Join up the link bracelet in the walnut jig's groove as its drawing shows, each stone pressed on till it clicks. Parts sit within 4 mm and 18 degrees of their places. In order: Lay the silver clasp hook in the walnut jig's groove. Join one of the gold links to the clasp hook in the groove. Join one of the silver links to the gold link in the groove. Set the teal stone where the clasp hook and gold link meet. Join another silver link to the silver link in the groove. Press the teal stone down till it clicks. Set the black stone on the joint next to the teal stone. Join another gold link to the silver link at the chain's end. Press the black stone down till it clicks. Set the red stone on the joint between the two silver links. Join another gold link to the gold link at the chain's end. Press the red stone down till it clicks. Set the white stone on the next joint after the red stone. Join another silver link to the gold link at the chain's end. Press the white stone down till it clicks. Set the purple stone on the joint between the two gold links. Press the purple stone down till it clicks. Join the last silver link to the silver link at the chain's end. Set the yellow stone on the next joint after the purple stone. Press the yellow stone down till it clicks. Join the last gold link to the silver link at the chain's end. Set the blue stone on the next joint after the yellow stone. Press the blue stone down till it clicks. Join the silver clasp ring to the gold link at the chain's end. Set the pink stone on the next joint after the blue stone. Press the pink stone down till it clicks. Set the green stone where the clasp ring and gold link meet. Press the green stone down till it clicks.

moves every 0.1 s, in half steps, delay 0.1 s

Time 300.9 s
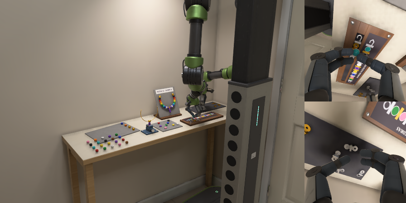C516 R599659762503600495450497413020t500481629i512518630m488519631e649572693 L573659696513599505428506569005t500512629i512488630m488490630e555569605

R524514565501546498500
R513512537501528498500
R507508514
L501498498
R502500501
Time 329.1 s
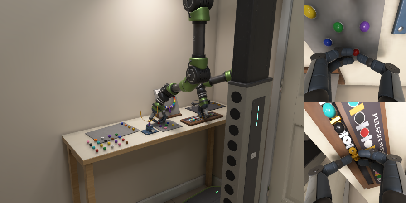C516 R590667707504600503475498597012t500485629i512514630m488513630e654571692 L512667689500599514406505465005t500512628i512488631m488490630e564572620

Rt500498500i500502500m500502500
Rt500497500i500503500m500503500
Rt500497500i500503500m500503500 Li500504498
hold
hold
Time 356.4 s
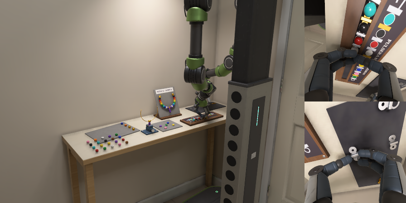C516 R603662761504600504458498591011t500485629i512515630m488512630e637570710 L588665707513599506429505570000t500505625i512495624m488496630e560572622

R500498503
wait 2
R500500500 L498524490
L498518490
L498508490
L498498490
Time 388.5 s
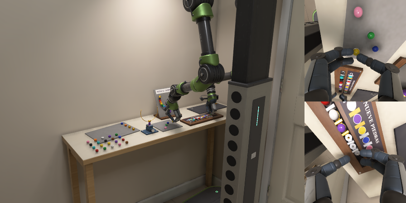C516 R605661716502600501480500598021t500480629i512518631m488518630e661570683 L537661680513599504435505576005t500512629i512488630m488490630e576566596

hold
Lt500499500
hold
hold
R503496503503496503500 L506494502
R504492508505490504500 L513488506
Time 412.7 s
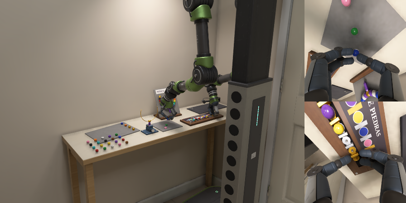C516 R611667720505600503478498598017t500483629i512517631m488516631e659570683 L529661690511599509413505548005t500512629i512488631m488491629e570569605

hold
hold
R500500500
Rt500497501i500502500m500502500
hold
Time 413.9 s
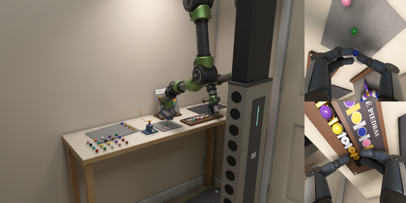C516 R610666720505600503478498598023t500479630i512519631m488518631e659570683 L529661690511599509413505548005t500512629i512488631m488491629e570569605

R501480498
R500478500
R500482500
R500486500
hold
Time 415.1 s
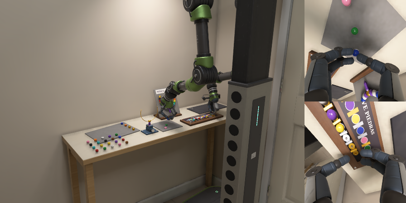C516 R610661721504600504478497597022t500480630i512519631m488518631e661570681 L529660690511599509413505549005t500512629i512488631m488491629e570569605

R468484544506462502500 L570480522500508500500
R451486568507442501500 L605480536500512500500
R438488586508426496500 L632482545500514500500
R428490599509416495500 L649484552501516498500
R424492603508414494500 L658486554500516497500
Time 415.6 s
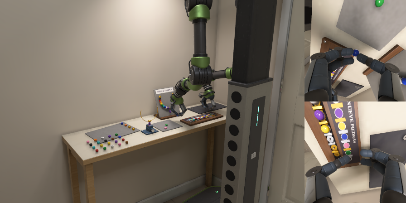C516 R601658734500600510443492582022t500480630i512519631m488518631e654571688 L549656697511599508417505555005t500512629i512488631m488491629e564569602

R424498603508412494500 L661492554500516497500
R425502602508412494500 L664496554500516497500
R427506600507412495500 L662500552500516497500
R429510597507416495500 L656504550500516497500
R439512585504426495500 L639508543500514497500
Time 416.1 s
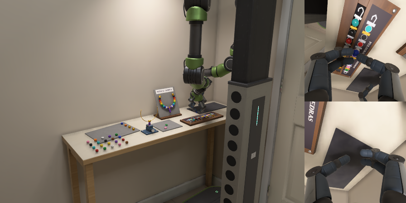C516 R584658757496599514404492529022t500480630i512519631m488518631e635571704 L583655709512599506424505565005t500512629i512488631m488491629e558571616

R451514568501440496500 L612510534498512499500
R468514544501460496500 L574512523500508500500
R482514524500476497500 L542512512
R492510509 L517508504501502498500
L507504501
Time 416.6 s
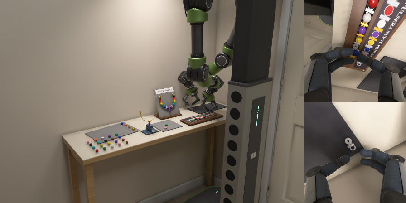C516 R575662769494599512400495493022t500480630i512519631m488518631e622567714 L602658715512599506428505570005t500512629i512488631m488491629e565572631

hold
hold
hold
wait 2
R503496497 L500502497
R504494495498500499500 L500508497
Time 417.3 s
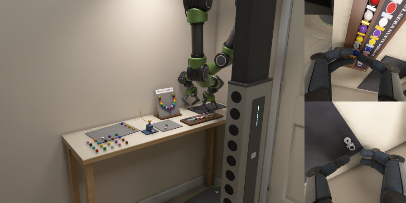C516 R575662769494599512400495492022t500480630i512519631m488518631e621566714 L603658715513599506429505570005t500512629i512488631m488491629e565572631

R506492492497500497500 L500516497
R507492488493500496500 L501520498
R510496485491500495500 L500520500
R510500485490500497500 L500518500
R510504488493502496500 L500514497
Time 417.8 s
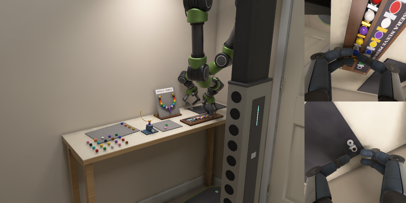C516 R577661767497600507400497492022t500480630i512519631m488518631e622567714 L603663716513599506429505570005t500512629i512488631m488491629e566571633

R506504492 L500510497
R504502495498500499500 L500508497
L501506498
L501504498
L501504498
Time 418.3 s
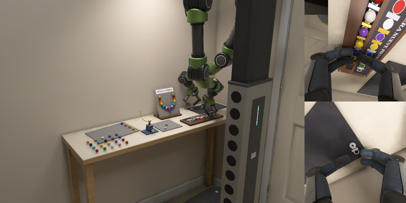C516 R578662766498600505400498493022t500480630i512519631m488518631e622566715 L603664715513599506429505570005t500511629i512488631m488491629e567571634

hold
R500500497
hold
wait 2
R501502498 Li500502499
R500508497 Lt500499500i500501500
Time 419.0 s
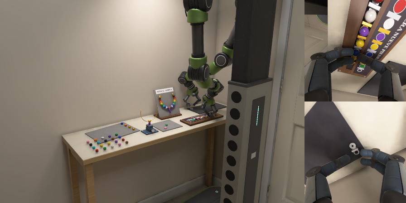C516 R578662766498600505400498493022t500480630i512519631m488518631e621566715 L603665715513599506429505570005t500512629i512488630m488491630e567571634

R500516497 Lt500501500i500499500m500499500
R500522497 Lt500503500i500498500m500497500
R501524498 L501496498t500504500i500497500m500496500
R500520497 L501492498i500498500m500497500
R500514497 L503488500m500498500
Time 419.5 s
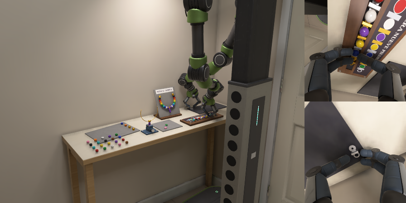C516 R578666766498600505400498493022t500480630i512519631m488518631e619565716 L603665715513599506429505570009t500514629i512486631m488489629e567571634

R500510497 L503488500m500498501
R501506498
hold
hold
Lt500496500i500504500m500504500
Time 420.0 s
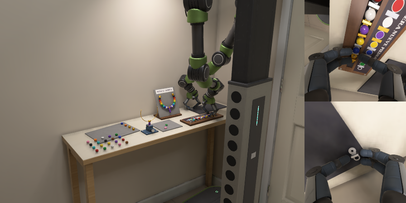C516 R578668766498600505400498493021t500480630i512519631m488518631e618565717 L603663716513599506429505570012t500515629i512486631m488486630e567571633

Li500505500m500505500
Lt500496500i500505500
Lt500496500i500505500m500505500
Lt500496500i500505500m500505500
Lt500496500i500505500m500505500
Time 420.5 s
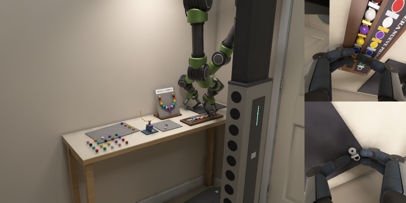C516 R578668766498600505400498493021t500480630i512519631m488518631e618564717 L603663716513599506429505570000t500509629i512492631m488493631e567571633

Lt500499500i500501500m500501500
Rt500501500 Lt500498499i500502499m500502499
Rt500501500 Lt500498499i500502499
Rt500500499 L500502500m500502499
Rt500499500 L500508500t500498499
Rt500499500 L500512500
Rt500500501 L500518497
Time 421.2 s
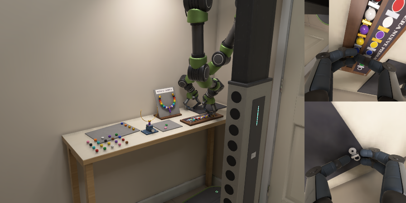C516 R578669766498600505400498493021t500481629i512519631m488518631e618564717 L603663716513599506429505570000t500506628i512496630m488496630e567571634

L501524496
L501528496
L501530496
L501534496
hold
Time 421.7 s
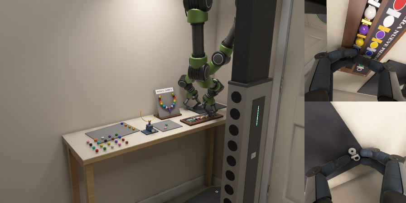C516 R577668766498600505400498493021t500480630i512519631m488518631e617564718 L603665716513599506429505570000t500505625i512495627m488496630e568571635

L501534493
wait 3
L501526493
R503500503t500505500i500495500m500495500 L501520493
R503502503 L501510493
Rt500501499i500499499m500499499 L501498493
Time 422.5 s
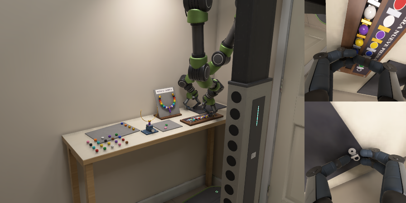C516 R577668766498600505400498493020t500481630i512518631m488518631e618564718 L603665716513599506429505570000t500504624i512494626m488496630e568571635

Rt500503498i500497498m500498498 L501492493
L499486494
R498500499500500500500 L498484496t500503502i500497501m500497500
Rt500502500i500499500m500498500 L500484497t500509502i500491501m500491501
L495488493t500513502i500487501m500487501
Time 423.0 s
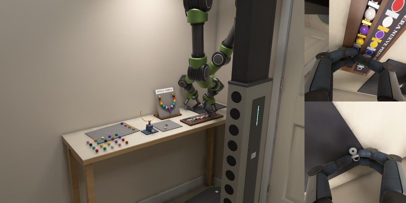C516 R578669766498600505400498493013t500484628i512515630m488515630e618565718 L603663716513599506429505570000t500506628i512495630m488495630e567571633

L488486490499500502500t500511501
R501496498 L464486475497500503500
R501492498 L437484460495500503500
R501484498 L402486439493500505500
R500476497 L378484424494500508500
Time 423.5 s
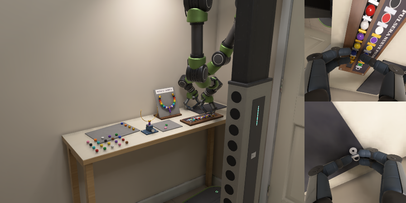C516 R578668766498600505400498493013t500485629i512515631m488515631e618565717 L595659711511599503429506570019t500519629i512482631m488483631e561572625

R500474497 L363486411492500509500
R501474496 L357490406491500511500
R501478498 L354494407491500511500
R501484498 L355496408491500511500
L355500408491500511500
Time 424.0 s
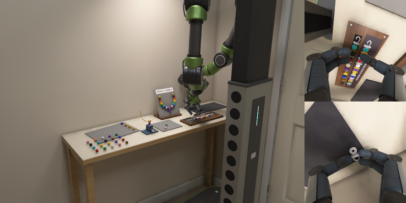C516 R577663766498600505400498493013t500485629i512515631m488515631e621566715 L568657694506600498428506570020t500519629i512482631m488482631e556570605

R501496498 L355504408490500512500
L357508409490502512500
L362510413491502511500
L378512424492500509500
L401514438494500510500
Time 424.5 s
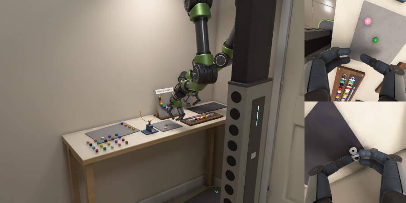C516 R577662766498600505400498493013t500485629i512515631m488515631e621566715 L534658672499599490429507570020t500519629i512482631m488482631e575565592

L432514459
L461514478
L482510490
hold
hold
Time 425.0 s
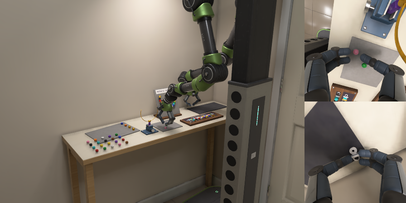C516 R577662766498600505400498493013t500485629i512515631m488515631e621566715 L522661665495599487428505570020t500519629i512482631m488482631e581565596

hold
hold
Ri500498499m500497498
hold
hold
R505492497500504503500
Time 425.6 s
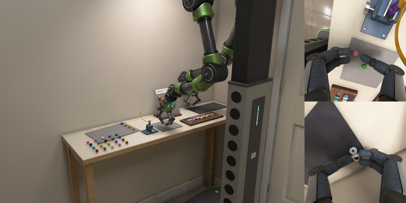C516 R577662766498600505400498493013t500485629i512515630m488515630e621566715 L522661665495599487428505570020t500519629i512482631m488482631e581565596

R512486489502510504500t500501500m500498499
R530482470503526505500
R550482450505542507500
R574482427503564505500i500499500
R593484408503582505500
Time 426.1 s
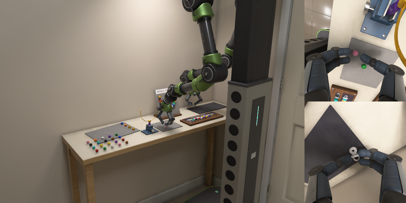C516 R581660762496600507400496506013t500484629i512515630m488515630e628569710 L522661665495599487428505570020t500519629i512482631m488482631e581565596

R604490397501594506500t500502499
R610496391499598504500i500498499
R608504392497598503500t500502499
R604508394497596500500m500499500
R590512408495584496500
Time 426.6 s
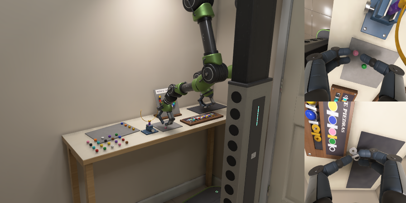C516 R606658738499599510431492572012t500485629i512515631m488513630e655571687 L522661665495599487428505570020t500519629i512482631m488482631e581565597

R573516425494568495500i500497499
R548518452492544494500
R527518473494526495500
R512512489
hold
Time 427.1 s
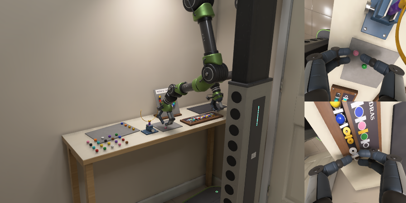C516 R618661725506600506465497594011t500485629i512515631m488512630e660570680 L522661665495599487428505570020t500519629i512482631m488482631e581565597

hold
hold
hold
hold
hold
hold
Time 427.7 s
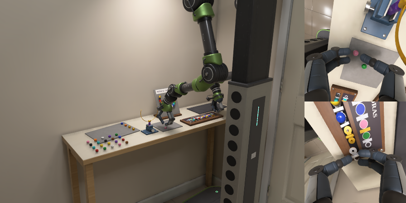C516 R619662725506600505466497594011t500485629i512515631m488512630e660570680 L522661665495599487428505570020t500519629i512482631m488482631e581565597

hold
R500500500
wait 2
R497504497 L500504500
R494506495 L500510500
R490510494 L502518501
R486512491 L503522500
R486514491 L503524500
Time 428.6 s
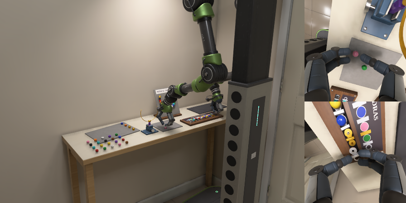C516 R617663724507600505466497594011t500485629i512515631m488512630e660570680 L522663665495599487428505569020t500519629i512482631m488482631e580566597

R490514494 L500522500
R495512496 L500518500
R498510499 L500512500
R500508500 L501508498
R500506500
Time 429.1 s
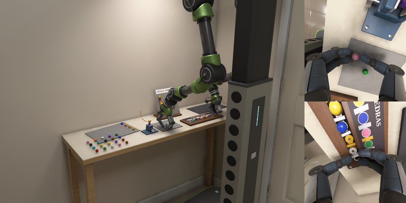C516 R616666723506600505466497594011t500485629i512515631m488512630e659570682 L522667665495599487428505569020t500519629i512482631m488482631e579566599

hold
hold
R501500498
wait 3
Lt500496500i500505500m500505500
Lt500495500
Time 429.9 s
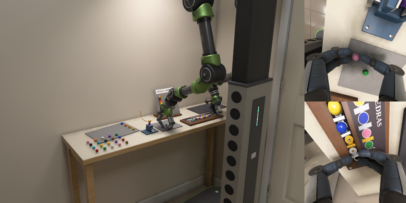C516 R615667723506600505466497594011t500485629i512515631m488512630e659570682 L522667665495599487428505570018t500518629i512483631m488483631e579566599

R501500498 Lt500495500i500506500m500506500
Lt500495500i500505499m500505499
Lt500498499i500502499m500502499
Lt500497499i500502499m500502499
Lt500498498
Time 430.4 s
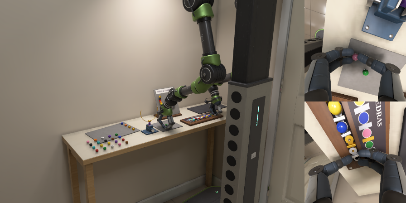C516 R616667723506600505466497594011t500485629i512515631m488512630e659570682 L522667665495599487428505570007t500513629i512489630m488488631e579566599

Lt500498499m500503499
Rt500501500i500498499 Li500501499m500504498
Ri500499500
Rt500499500i500501500m500501500 Li500501500
Rt500497500i500502500m500502500
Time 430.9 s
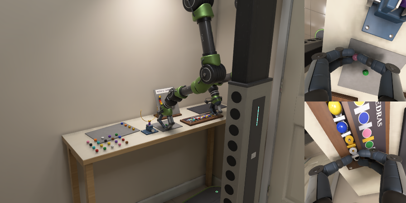C516 R616667723506600505466497594011t500485629i512515631m488512630e659570682 L522667665495599487428505570006t500512629i512490629m488489631e579566599

Rt500496500i500503500m500504500
hold
hold
Rt500498500
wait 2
L500498500
